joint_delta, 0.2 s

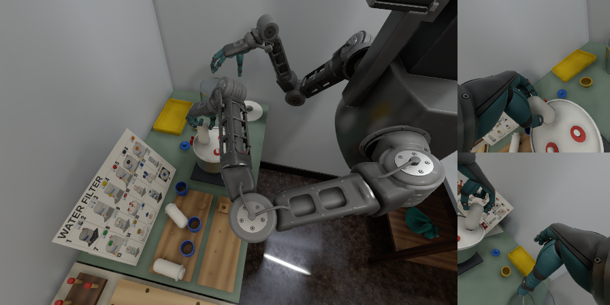R joints 20 17 5 131 33 -98 -3, 509 -244 1114, 24 9 -97, 91 33 25, 96, tips 15 -12 123, 21 106 124, 4 106 125, -13 107 122. L joints 73 27 -74 106 43 -88 67, 548 17 1053, 0 0 -100, -99 10 0, 43, tips 15 -19 124, 24 -77 125, 6 -77 125, -10 -40 66. Torso joints 393. Base. Camera 374 519 1638, 8 -56 -82, -98 -19 3

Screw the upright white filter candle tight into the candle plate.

Rt500500500r500500500 L499488499494489472536499t500498500i500500500m500500500r500500500 B500500500
